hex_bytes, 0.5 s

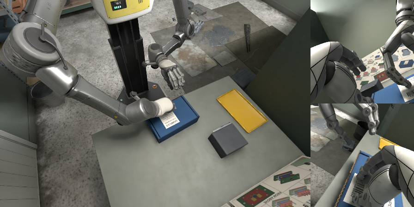R 10 669 368, -5 97 23, 89 -6 45, 29, tips 15 28 135, 25 74 136, 7 74 135, -12 75 131. L 72 619 462, 33 61 -72, -36 78 51, 56, tips 13 -15 134, 25 -87 135, 6 -87 135, -11 -87 131. Base. Camera 766, -3 86 51, 100 3 0

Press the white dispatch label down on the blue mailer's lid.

91E3765F97A75819008647EF7A87FA80085480080085180080085B8008138047F1800800800766800800800800800800800800800800800800800800800
